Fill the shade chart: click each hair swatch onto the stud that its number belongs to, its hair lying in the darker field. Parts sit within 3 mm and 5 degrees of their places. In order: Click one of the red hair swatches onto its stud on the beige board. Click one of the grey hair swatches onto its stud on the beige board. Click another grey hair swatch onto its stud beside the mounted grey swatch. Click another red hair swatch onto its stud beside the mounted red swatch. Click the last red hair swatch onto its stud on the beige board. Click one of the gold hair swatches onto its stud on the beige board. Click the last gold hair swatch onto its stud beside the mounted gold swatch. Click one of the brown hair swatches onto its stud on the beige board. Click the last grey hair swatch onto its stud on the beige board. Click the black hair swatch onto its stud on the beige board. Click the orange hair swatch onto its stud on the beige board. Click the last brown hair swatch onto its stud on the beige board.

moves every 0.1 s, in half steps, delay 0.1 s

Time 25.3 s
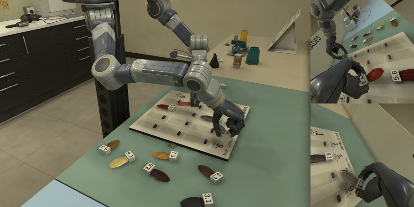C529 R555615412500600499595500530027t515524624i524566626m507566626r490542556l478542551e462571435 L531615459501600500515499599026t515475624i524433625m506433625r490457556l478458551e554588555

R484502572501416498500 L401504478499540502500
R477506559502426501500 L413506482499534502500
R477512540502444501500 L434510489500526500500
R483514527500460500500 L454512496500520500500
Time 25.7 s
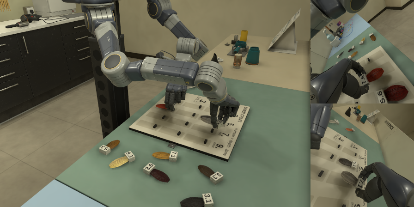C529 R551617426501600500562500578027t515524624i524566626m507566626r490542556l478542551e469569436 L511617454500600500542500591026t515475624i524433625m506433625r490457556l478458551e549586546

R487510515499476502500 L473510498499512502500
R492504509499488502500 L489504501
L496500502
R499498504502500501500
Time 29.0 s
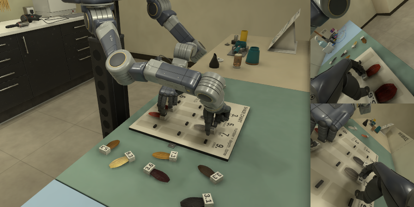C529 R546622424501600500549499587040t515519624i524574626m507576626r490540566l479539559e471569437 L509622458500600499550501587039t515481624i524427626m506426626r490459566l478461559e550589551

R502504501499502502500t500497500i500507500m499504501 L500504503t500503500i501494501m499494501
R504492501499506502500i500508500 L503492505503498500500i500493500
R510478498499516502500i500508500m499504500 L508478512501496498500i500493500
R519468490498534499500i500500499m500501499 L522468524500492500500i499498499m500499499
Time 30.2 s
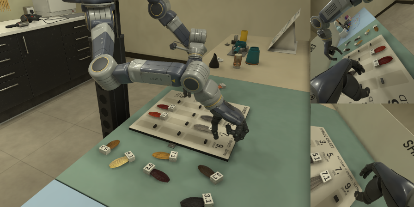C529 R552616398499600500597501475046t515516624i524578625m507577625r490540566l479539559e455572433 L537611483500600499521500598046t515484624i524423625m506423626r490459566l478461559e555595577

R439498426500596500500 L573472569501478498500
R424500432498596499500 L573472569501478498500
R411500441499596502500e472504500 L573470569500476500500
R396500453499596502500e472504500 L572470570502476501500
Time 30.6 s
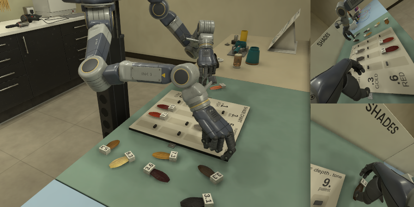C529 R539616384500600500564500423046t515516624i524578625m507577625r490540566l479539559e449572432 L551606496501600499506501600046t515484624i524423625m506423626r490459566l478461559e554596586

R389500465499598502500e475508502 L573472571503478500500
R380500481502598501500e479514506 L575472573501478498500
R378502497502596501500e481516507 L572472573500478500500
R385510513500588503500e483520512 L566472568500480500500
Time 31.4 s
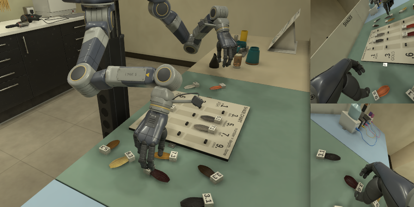C529 R495620381500600500447500415046t515516624i524578625m507577625r490540566l479539559e438580436 L579595523501600500476500597046t515484624i524423625m506423626r490459566l478461559e553594603

R482514509502512501500 L507496511
R493504505
L499500502
hold
hold
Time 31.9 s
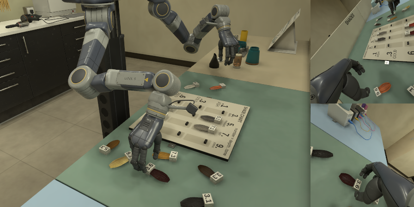C529 R492623383500600501439501420046t515516624i524578625m507577625r490540566l479539559e438582438 L581594525501600500474500597046t515484624i524423625m506423626r490459566l478461559e553593604

hold
R499512502 L499498502
R499526502497498500500t500504500i500496500m500495500
R499524502t500505500
R499514502500500500500i500496500m500495500
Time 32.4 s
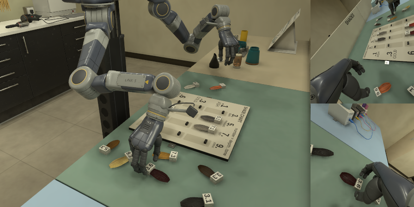C529 R492626383500600500440500420045t515517624i524577625m507576625r490540566l479539559e438584439 L581594525501600500474500597046t515484624i524423625m506423626r490459566l478461559e553593604

R499506502t500504500i500496500m500495500
Rt500504500i500496500m500495500
Rt500504500i500496500m500495500
Rt500504500i500496500m500495500
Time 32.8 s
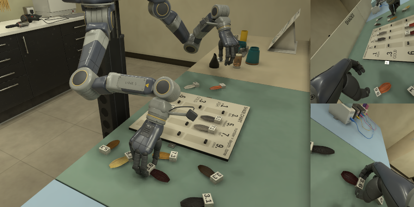C529 R492628383500600500440500420032t515523624i524571625m507569626r490540566l479539559e438584439 L581594525501600500474500597046t515484624i524423625m506423626r490459566l478461559e553593604

Rt500499500i500496501m500499500
Ri500496500
Rt500506499i500499500m500496499
Rt501516497i499497499m499493498r500500498l500500498
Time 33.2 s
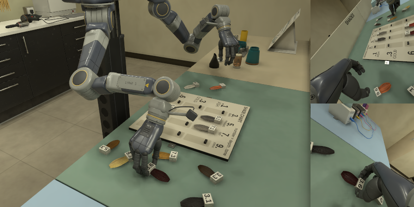C529 R492628383500600500440500420030t515522625i524567626m507567626r490540566l479539559e438584439 L581594525501600500474500597046t515484624i524423625m506423626r490459566l478461559e553593604

Rt502522494i499494498m499490496r500500497
Rt501522494i499492497m499489496l501500497
R499494502i499490497m500488495r500500497
R502472501500498500500r500500497l501501498
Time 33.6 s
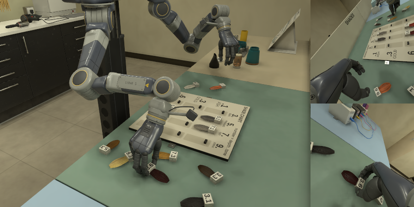C529 R492628383500600500440500420027t516526624i523568625m506567626r490540563l479539557e438584439 L581594525501600500474500597046t515484624i524423625m506423626r490459566l478461559e553593604

R506450502500494500500l500500498
R519446505500478500500r500500497l500500498e496476483
R536452509500460500500e493476484
R561468520500438500500m499488496r500501497l500501498e494486492
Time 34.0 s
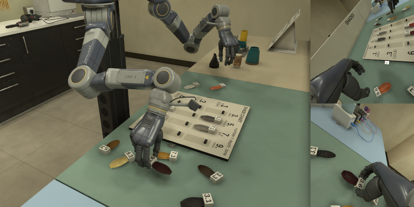C529 R494620383500600500446500416027t516525624i524567625m507566625r490540560l479540554e437581437 L581594525501600500474500597046t515484624i524423625m506423626r490459566l478461559e553593604

R582482532500422500500e495492496
R591494547500414500500e494496498
R591498560500412497500r500501498l500501498e493498499
R586498575500412497500e493500502
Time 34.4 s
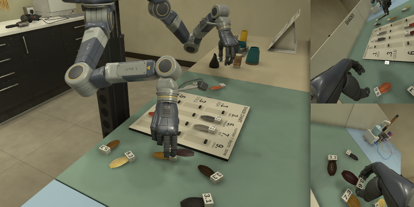C529 R513616391499600500506500400027t515525624i524567625m506566626r490541558l478541552e435579436 L581594525501600500474500597046t515484624i524423625m506423626r490459566l478461559e554593604

R580498588501412498500e497500500
R573500603501412498500r500502499e500500500
R565498612500412497500e501498498
R555498621500410497500e501496498
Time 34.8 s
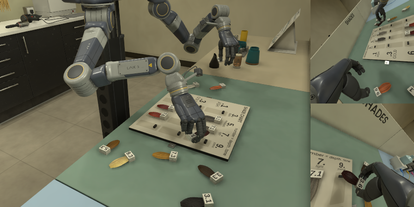C529 R529616408499600500560500420026t515525624i524567625m506566626r490542556l478542551e435579435 L581594525501600500474500597046t515484624i524423625m506423626r490459566l478461559e553593604

R543498627501410498500e505494497
R528500632501412498500e508494496
R514500636501412498500e509494495
R499500635501412498500e511494496
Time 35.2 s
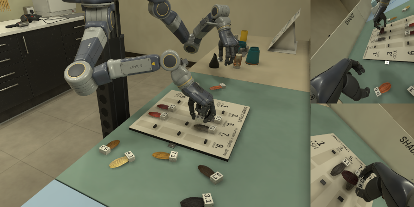C529 R538616435500600499597500474026t515525624i524567625m506566626r490543555l478542551e436577435 L581594525501600500474500597046t515484624i524423625m506423626r490459566l478461559e553593604

R487500635502412501500e517494496
R472498630502412501500e518496497
R461500621503412500500e520498498
R454504605503418500500e518500500
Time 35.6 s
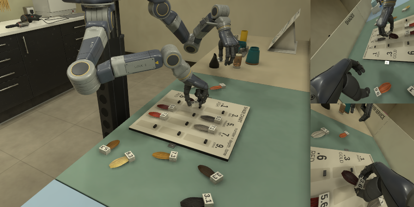C529 R536616463500600499592500539026t515525624i524567625m506566626r490543555l478542551e438576434 L581594525501600500474500597046t515484624i524423625m506423626r490459566l478461559e553593604

R450506588502428501500e517504501
R456512565502444501500e514506502
R467514543502458501500e510506503
R480510525502476501500e507504504
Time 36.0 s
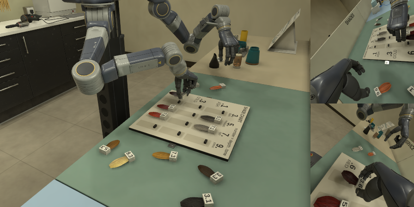C529 R526618483500600500556500583026t515525624i524567625m506566626r490543555l478542551e442577434 L581594525501600500474500597046t515484624i524423625m506423626r490459566l478461559e553593604

R490506512500490500500
hold
hold
R497498500502500501500
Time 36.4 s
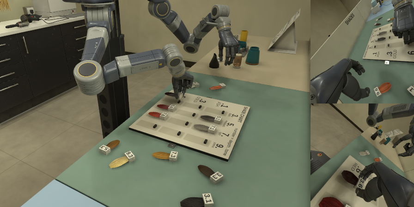C529 R524619486500600500549500587026t515525624i524567625m506566626r490543555l478542551e442577434 L581594525501600500474500597046t515484624i524423625m506423626r490459566l478461559e553593604

hold
hold
R500500500
hold
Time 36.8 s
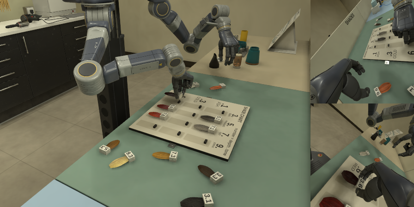C529 R524619486500600500549500587026t515525624i524567625m506566626r490543555l478542551e442577434 L581594525501600500474500597046t515484624i524423625m506423626r490459566l478461559e553593604

R500506503501498498500
R500520503501492498500
R502530501500490500500t500511498i499495499m500494498
R500528500t501500500i500499500m500499500
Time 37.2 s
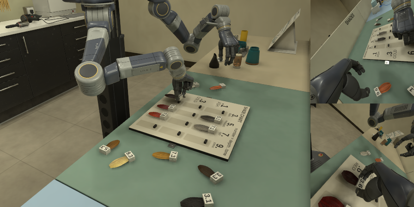C529 R524622486500600501546499589027t515525624i524567625m506566626r490543555l478542551e443578435 L581594525501600500474500597046t515484624i524423625m506423626r490459566l478461559e553593604

R499518502t500499500i500502500m500501500
R497508500t500498500i500503500m500503500
Rt500497500i500504500m500504500
R498498499t500495500i500505500m500507500r500499502l500499501
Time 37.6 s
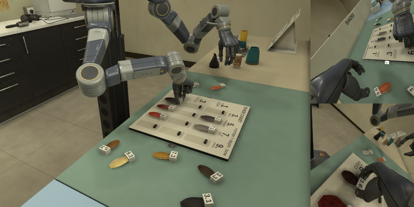C529 R524625486500600501545499589033t516522625i523571625m506569626r490543555l478542551e443580436 L581594525501600500474500597046t515484624i524423625m506423626r490459566l478461559e553593604

R500484500498502499500t499497500i500503500r500496503l501498505
R499466502498504499500m500503499r500499505l500499504
R489464491500506500500r500499504l501498504e492482488
R479480472500506500500r500500506l501499504
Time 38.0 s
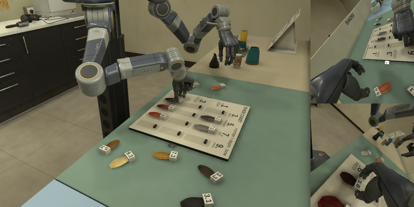C529 R524620485500600500547500588040t515519625i523574625m506574625r490541560l478540555e442578435 L581594525501600500474500597046t515484624i524423625m506423626r490459566l478461559e553593604

R479502469500506500500l501499504
R488522483r500500504
R495534496
R500536500
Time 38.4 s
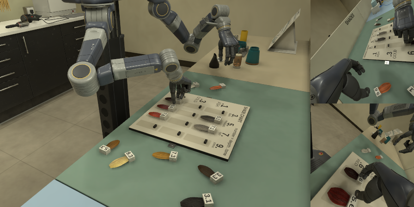C529 R521622481501600501550498587039t515519625i523572625m506573624r490540565l479539559e437579436 L581594525501600500474500597046t515484624i524423625m506423626r490459566l478461559e554593604

R498542496i500502501l500500501
R497544495m500503502
R496532492i501506503m501505503
R496512492m501506504
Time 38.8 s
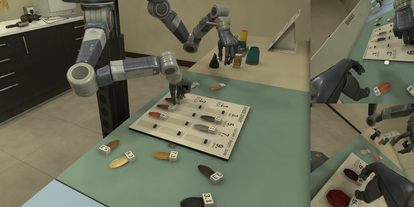C529 R522623482503600504550495587036t515519625i523570624m506571623r490541566l479539560e436580437 L581594526501600500474501597046t515484624i524423625m506423626r490459566l478461559e553593604

R503502500500500500500t500501500i501507503m501506504
Ri500506502m500505503 L500498500
Ri500506501
hold
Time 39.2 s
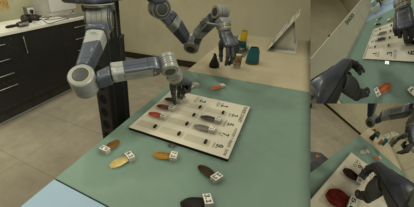C529 R522622481503600505550494587038t515520625i524574626m507573626r490541566l479539560e436581437 L581594525501600500474500597046t515484624i524423625m506423626r490459566l478461559e554593604

Rm500506501
R496500502495498503500t500497500i500508500m500510501
R490488502491496505500m500511501
R473476498491490505500e501468483
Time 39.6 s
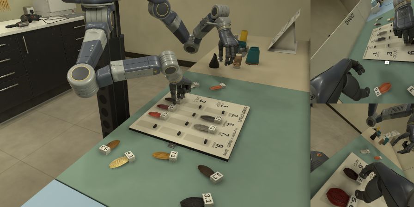C529 R521621481501600502549498587048t515518625i524581626m506581627r490541566l479539560e437579436 L582594525501600500474500597046t515484624i524423625m506423626r490459566l478461559e554593604

R448472490495482503500i500498499m500500499
R420478480499472502500i500496499m500495499
R401488472499464502500
R392494464500460500500i500498500
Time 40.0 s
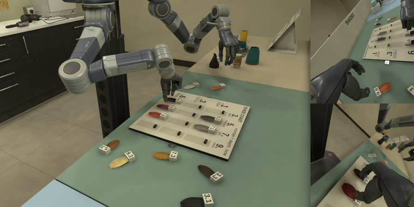C529 R505617477500600499531501595047t515517625i524578625m506579626r490541566l479539560e427575435 L581594525501600500474500597046t515484624i524423625m506423626r490459566l478461559e553593604

R389498462500460500500e420480514
R391500462500462500500e426474517
R400500464500464503500
R418496468500470503500
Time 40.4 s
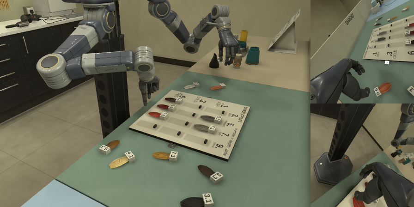C529 R485616469501600499506501600046t515517625i524577625m506578626r490541566l479539560e413572438 L581594525501600500474500597046t515484624i524423625m506423626r490459566l478461559e553593604

R438494474499478502500
R460496482499484502500
R478498492
R490498497502498501500
